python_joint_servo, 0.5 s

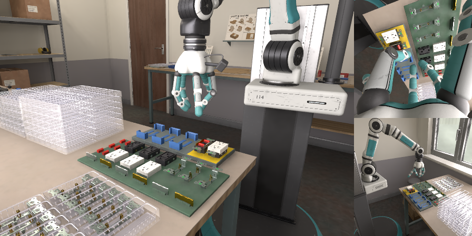R joints 24 11 115 0 54 54, 476 -187 935, 0 0 -100, 19 -98 0, 27, tips 0 -21 146, 112 -37 129, 13 18 147, -13 18 147, -113 -37 129. Torso joints 591. Base. Camera 1071 61 1103, -85 -43 -30, -45 89 0
arm.servo_j([0.426, 0.200, 2.008, 0.002, 0.937, 0.948])
arm.gripper.move(0.027)
arm.move_thumb(0.000, -0.021, 0.146)
arm.move_index(0.112, -0.037, 0.129)
arm.move_middle(0.013, 0.018, 0.147)
arm.move_ring(-0.013, 0.018, 0.147)
arm.move_little(-0.113, -0.037, 0.129)
torso.move(0.591)
base.move(0.000, 0.000, 0.000)

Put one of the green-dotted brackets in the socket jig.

arm.servo_j([0.426, 0.192, 2.003, 0.002, 0.950, 0.948])
arm.move_index(0.113, -0.037, 0.130)
arm.move_middle(0.012, 0.018, 0.146)
arm.move_ring(-0.013, 0.017, 0.146)
arm.move_little(-0.113, -0.036, 0.129)
torso.move(0.573)
